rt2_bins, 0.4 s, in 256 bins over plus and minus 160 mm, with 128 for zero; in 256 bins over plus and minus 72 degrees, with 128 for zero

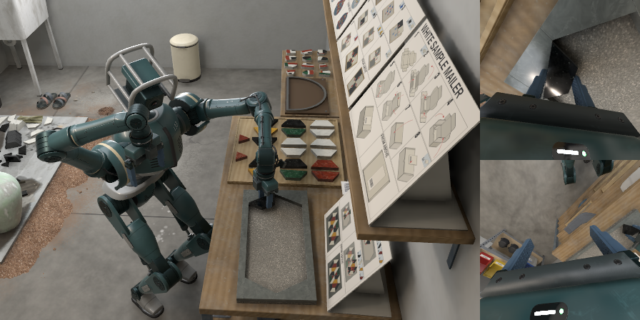R 320 -266 1161, 0 0 -100, 0 100 0, 110. L 523 96 878, 0 0 -100, 90 -44 0, 48. Base. Camera 1292 -1025 2130, -49 62 -61, 80 60 -3

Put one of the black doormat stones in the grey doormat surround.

0 128 128 128 128 128 128 0 128 128 128 128 129 128 108 128 128 128
